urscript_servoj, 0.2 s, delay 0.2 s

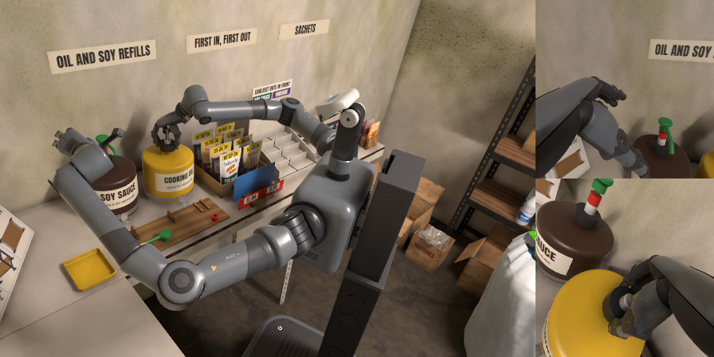R joints 85 50 -67 90 69 -69 46, 696 -65 212, 0 0 -100, 96 26 0, 50, tips 16 12 124, 26 78 124, 6 78 125, -14 42 57. L joints 47 73 -17 79 -79 46 -157, 688 276 364, 37 -67 -65, -92 -17 -35, 96, tips 17 13 122, 29 -106 123, 6 -107 125, -18 -107 121. Torso joints 575. Base. Camera -117 908 957, 31 -76 -57, -89 -45 11
servoj([1.4753, 0.8742, -1.1688, 1.5794, 1.1993, -1.1965, 0.8099]) # right
rq_move(122) # right
set_thumb([0.016, 0.012, 0.124]) # right
set_index([0.026, 0.078, 0.124]) # right
set_middle([0.006, 0.078, 0.125]) # right
set_ring([-0.014, 0.042, 0.057]) # right
servoj([0.8201, 1.2699, -0.3020, 1.3791, -1.3862, 0.8109, -2.7489]) # left
rq_move(0) # left
set_thumb([0.017, 0.013, 0.122]) # left
set_index([0.029, -0.106, 0.123]) # left
set_middle([0.006, -0.107, 0.125]) # left
set_ring([-0.018, -0.107, 0.121]) # left
set_torso([0.575])
set_base([0.000, 0.000, 0.0000])

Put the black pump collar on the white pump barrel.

servoj([1.5923, 0.6610, -1.2825, 1.4268, 1.0421, -1.6663, 1.6539]) # right
rq_move(162) # right
set_thumb([0.019, 0.034, 0.120]) # right
set_index([0.025, 0.066, 0.123]) # right
set_middle([0.006, 0.065, 0.121]) # right
set_ring([-0.013, 0.042, 0.057]) # right
servoj([0.8247, 1.2720, -0.3021, 1.3780, -1.3862, 0.8144, -2.7467]) # left
set_torso([0.573])
set_base([0.000, 0.000, -0.0007])
